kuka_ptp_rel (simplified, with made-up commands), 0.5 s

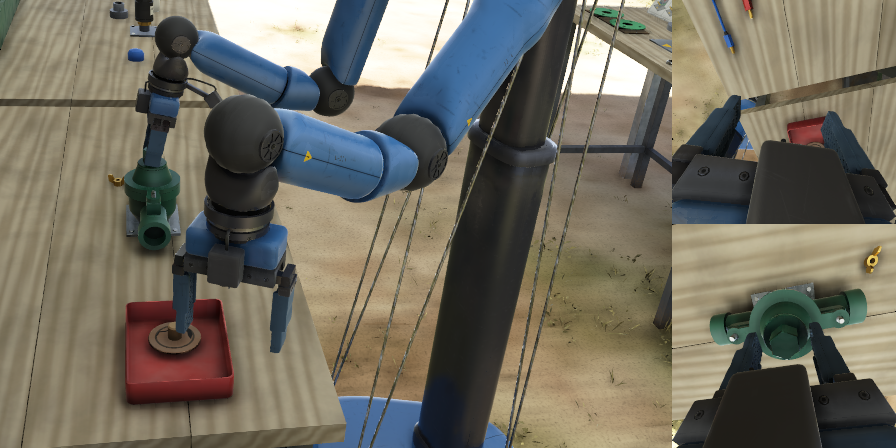R joints 5 8 110 -2 -106 9, 505 -261 146, 19 -5 -98, -25 -97 0, 56. L joints 24 47 69 0 -114 28, 628 458 269, 3 1 -100, 78 -62 1, 94. Torso joints 803. Camera 910 1146 810, -44 -76 -48, -89 45 9

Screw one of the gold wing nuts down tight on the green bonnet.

R: PTP_REL {A1 0.35, A2 0.97, A3 1.85, A4 0.05, A5 -2.78, A6 -0.42}
L: PTP_REL {A1 0.01, A2 -0.05, A3 0.13, A4 0.01, A5 -0.07, A6 -0.01}
